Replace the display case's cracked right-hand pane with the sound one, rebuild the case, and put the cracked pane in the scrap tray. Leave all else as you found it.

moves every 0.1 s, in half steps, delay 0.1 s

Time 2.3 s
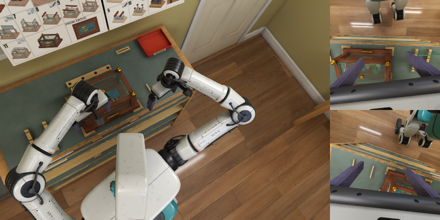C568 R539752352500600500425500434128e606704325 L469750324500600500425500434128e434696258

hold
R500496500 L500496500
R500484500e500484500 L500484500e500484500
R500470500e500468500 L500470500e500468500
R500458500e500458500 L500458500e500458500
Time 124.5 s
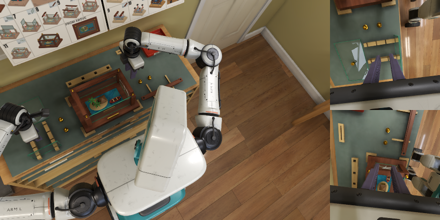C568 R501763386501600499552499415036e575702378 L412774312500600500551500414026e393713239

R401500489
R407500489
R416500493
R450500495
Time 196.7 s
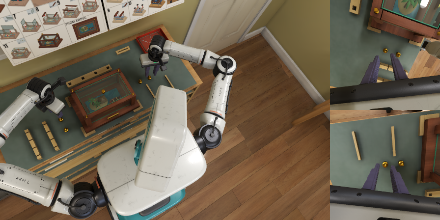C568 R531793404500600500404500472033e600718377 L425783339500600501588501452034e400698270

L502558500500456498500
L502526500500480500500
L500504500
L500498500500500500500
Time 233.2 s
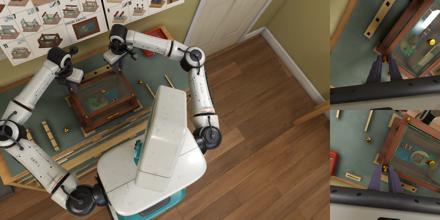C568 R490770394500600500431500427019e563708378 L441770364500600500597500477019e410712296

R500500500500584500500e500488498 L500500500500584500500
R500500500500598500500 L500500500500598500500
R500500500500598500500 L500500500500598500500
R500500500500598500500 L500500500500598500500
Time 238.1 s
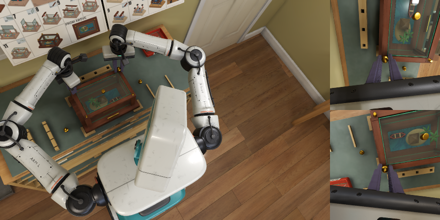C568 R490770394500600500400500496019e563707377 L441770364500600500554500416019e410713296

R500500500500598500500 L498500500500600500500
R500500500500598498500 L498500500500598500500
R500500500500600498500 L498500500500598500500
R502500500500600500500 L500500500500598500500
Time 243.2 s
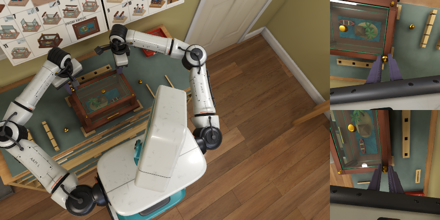C568 R490770394500600499488501599019e563703377 L441770364500600500419500441019e410715296

R502500500500556500508 L500500500500558500507
R500500500500520500500
R500500500
hold
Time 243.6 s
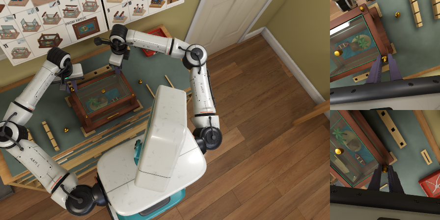C568 R490770394500600499524501597026e563703377 L441770364500600500404500472029e410715296

hold
R500500500500492500500 L500500500500494500500
R500500500500458500500 L500500500500458500500
R500500500500422500500 L500500502500422500500
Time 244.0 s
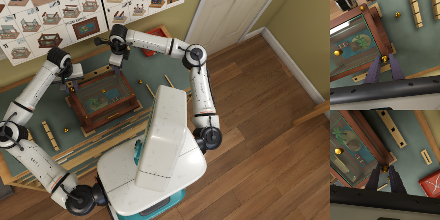C568 R490770394500600499517501599027e563703377 L441770364500600500406500466026e410715296

R500500500500406500500 L500500500500404500500
R500500500500402500500e500502500 L500500500500402500500
R500500500500400500500 L500500500500402500500e499490496
R500500500500400500500 L500500500500400500500
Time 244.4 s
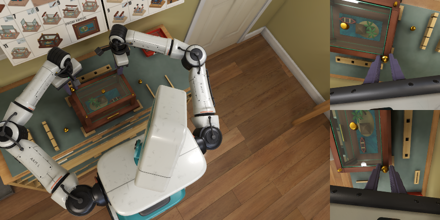C568 R490770394500600500449500586027e563704377 L441770364500600500451500413026e410714296

R500500500500402500500 L500500500500400500500
R500500500500402500500 L500500500500402500500
R500500498500402500500 L500500500500402500500
R500500500500402500500 L500500500500402500500
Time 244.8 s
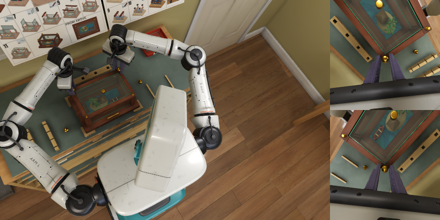C568 R490770394500600500404500528027e563706377 L441770364500600500523500403026e410713296

R500500502500402500500 L500500500500402500500
R500500500500400500500 L500500500500402500500
R500500498500400500500 L500500500500400500500
R500500500500408500500 L500500500500408500500
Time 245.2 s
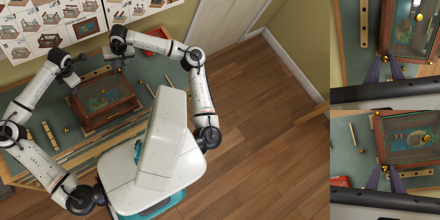C568 R490770394500600500407500464027e563708378 L441770364500600500578500437026e410713296

R500500500500444500500 L500500500500442500500
R500500500500480500500
R500500500
R500500500500500500474 L500500500500500500474
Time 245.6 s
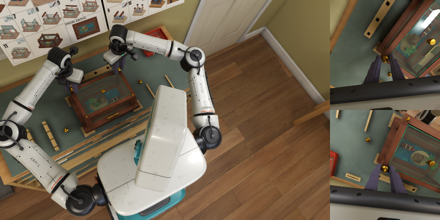C568 R490770394500600500431500427027e563709378 L441770364500600500597500477026e410712296

hold
hold
hold
hold
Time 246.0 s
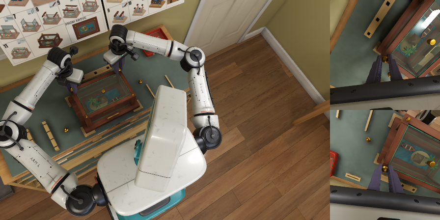C568 R490770394500600500432500427019e563709378 L441770364500600500597500477019e410712296

hold
R500500500500508500500 L500500500500508500500
R500500500500542500500e500490498 L500500500500542500500
R500500500500578500500 L500500500500578500500
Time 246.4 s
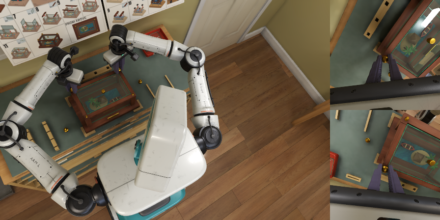C568 R490770394500600500422500437019e563708378 L441770364500600500593500464019e410713296

R500500500500596500500 L500500500500596500500
R500500500500598500500 L500500500500598500500e500500500
R500500500500598500500 L500500500500598500500
R500500500500600500500 L500500500500600500500
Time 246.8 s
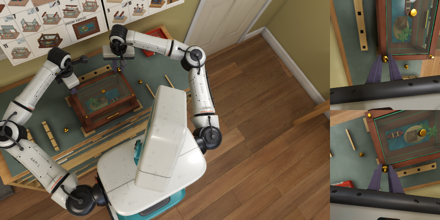C568 R490770394500600500400500505019e563707377 L441770364500600500545500411019e410713296

R500500500500600500500 L500500500500600500500
R500500500500598500500 L500500500500598500500
R500500500500598498500e501488496 L500500500500598500500
R502500500500598498500 L500500500500598500500
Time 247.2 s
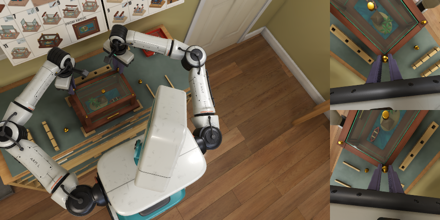C568 R490770394500600500430500572019e563705377 L441770364500600500473500404019e410714296

R502500500500598500500 L500500500500600500500
R502500500500600500500 L500500500500600502500
R502500500498600498500 L500500500500598502500
R500500500498592498510 L500500500500592500510
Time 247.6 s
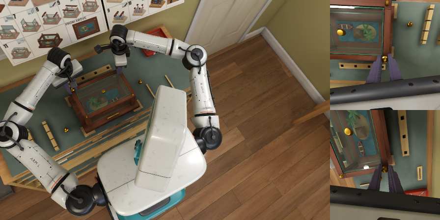C568 R490770394499600500498500600019e564703377 L441770364500600500414500448019e410715296

R500500500500556498508 L500500500500558500507
R500500500500520498500
hold
R500500500500500500500 L500500500500500500500
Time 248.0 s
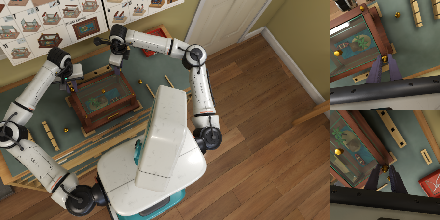C568 R490770394500600500524500597027e563703377 L441770364500600500404500472026e410715297

hold
R500500500500492500500e502494498 L500500500500492500500
R500500500500458500500e500494498 L500500500500458500500
R500500500500422500500 L500500500500422500500e499490496
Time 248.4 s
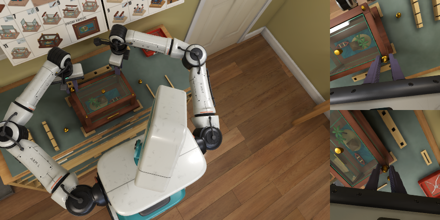C568 R490770394500600500517500599027e563702376 L441770364500600500406500466026e410715296

R500500500500404500500 L500500500500404500500
R500500500500402500500 L500500500500402500500
R500500500500402500500 L500500500500402500500
R500500500498402500500 L500500500500402500500
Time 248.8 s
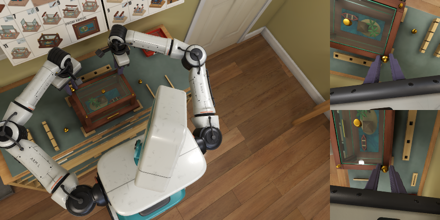C568 R490770394500600500449500586027e563704377 L441770364500600500451500413026e410714296

R500500500498400502500 L500500500500400500500
R500500500500400502500 L500500502500400500500
R500500500500402500500 L500500502500402500500
R500500500500402500500 L500500500500402500500
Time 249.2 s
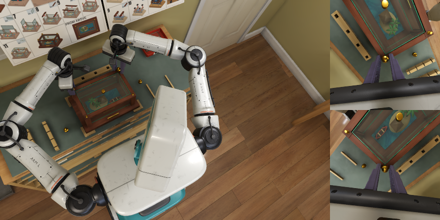C568 R490770394500600499402500519027e563707377 L441770364500600500533500405026e410713296

R500500500500402500500 L500500500500402500500
R502500500500402500500 L500500500500402500500
R500500498500400500500e500500500 L500500500500402500500
R500500500500408500500 L500500500500408500500
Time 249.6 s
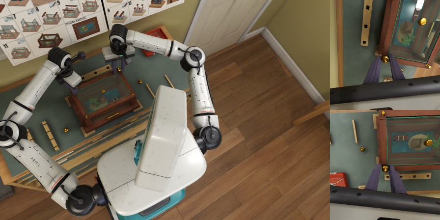C568 R490770394500600499415500447027e563708378 L441770364500600500588500452026e410713296

R500500500500442500500 L500500500500442500500
L500500500500480500500
hold
R500500500500500500474 L500500498500500500474
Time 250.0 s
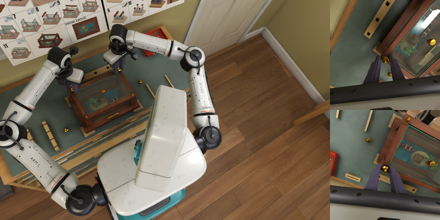C568 R490770394500600499431500427027e563708378 L441770364500600500597500477026e410713296

hold
L500500500
hold
hold
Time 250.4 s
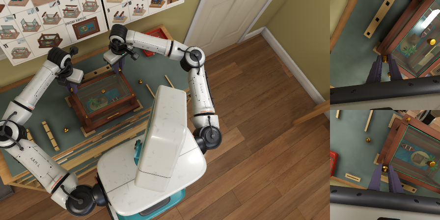C568 R490770394500600499432500427019e563708378 L441770364500600500597500477019e410713296

hold
R500500500502542500500 L500500500502542500500
R500500500502584500500 L500500500502584500500
R500500502500598500500 L500500500500598500500
R500500502500598500500 L500500502500598500500
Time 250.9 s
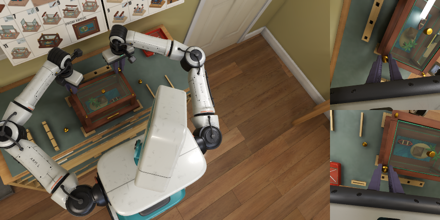C568 R490770394500600499408500460019e563708378 L441770364500600500580500441019e410713296

R500500502500598500500 L500500502500598500500
R500500500502600498500e500486498 L500500500500598500500e502496498
R500500500502600498500 L500500500500598500500
R502500502500598498500 L500500500500600500500
